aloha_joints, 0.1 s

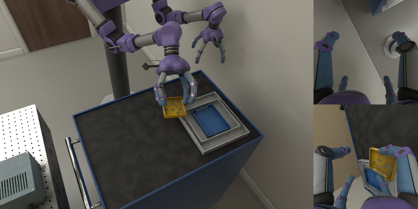R joints 40 -9 84 -8 -100 -71, 804 -322 1075, 58 -50 -65, 11 83 -55, 120, tips 0 -73 179, 67 -2 179, -1 67 179, -72 0 179. L joints 27 0 92 106 164 -164, 604 258 891, 0 0 -100, 0 -100 0, 195, tips 0 110 179, 110 0 179, 0 -110 179, -110 0 179. Camera 1148 -818 1756, -43 48 -76, 73 68 2
[0.466, -0.001, 1.598, 1.845, 2.859, -2.866, 1.00, 0.000, 0.110, 0.179, 0.110, 0.000, 0.179, 0.000, -0.110, 0.179, -0.110, 0.000, 0.179, 0.695, -0.156, 1.462, -0.143, -1.754, -1.231, 0.62, 0.000, -0.073, 0.179, 0.067, -0.002, 0.179, -0.001, 0.067, 0.179, -0.072, 0.000, 0.179]

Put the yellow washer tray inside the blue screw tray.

[0.467, 0.000, 1.597, 1.848, 2.859, -2.865, 1.00, 0.000, 0.110, 0.179, 0.110, 0.000, 0.179, 0.000, -0.110, 0.179, -0.110, 0.000, 0.179, 0.771, -0.159, 1.319, -0.133, -1.629, -1.306, 0.54, 0.000, -0.073, 0.179, 0.057, 0.006, 0.178, 0.006, 0.057, 0.177, -0.073, 0.000, 0.179]
